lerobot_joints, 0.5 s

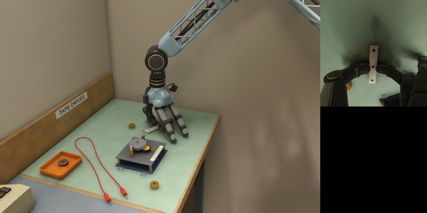R joints 44 56 39 96 -47 45 -133, 731 -209 8, 0 0 -100, -87 49 0, 12, tips 0 -20 158, 30 119 162, 0 15 160, -30 119 162. Torso joints 550. Camera 361 792 610, 31 -85 -43, -94 -33 -2
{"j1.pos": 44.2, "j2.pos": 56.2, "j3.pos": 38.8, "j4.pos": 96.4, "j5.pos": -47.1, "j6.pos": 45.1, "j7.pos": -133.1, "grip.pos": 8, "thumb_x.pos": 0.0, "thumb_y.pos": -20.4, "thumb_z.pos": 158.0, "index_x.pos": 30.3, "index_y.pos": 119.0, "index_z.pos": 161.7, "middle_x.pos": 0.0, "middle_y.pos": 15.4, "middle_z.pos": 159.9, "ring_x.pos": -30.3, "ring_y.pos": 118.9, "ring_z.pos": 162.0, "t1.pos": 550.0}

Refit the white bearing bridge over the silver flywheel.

{"j1.pos": 44.5, "j2.pos": 55.4, "j3.pos": 39.4, "j4.pos": 96.6, "j5.pos": -46.6, "j6.pos": 45.7, "j7.pos": -133.4, "grip.pos": 0, "thumb_x.pos": 0.0, "thumb_y.pos": -13.3, "thumb_z.pos": 154.1, "index_x.pos": 30.3, "index_y.pos": 105.2, "index_z.pos": 171.2, "middle_x.pos": 0.0, "middle_y.pos": 4.4, "middle_z.pos": 154.9, "ring_x.pos": -30.3, "ring_y.pos": 105.2, "ring_z.pos": 171.3, "t1.pos": 550.1}
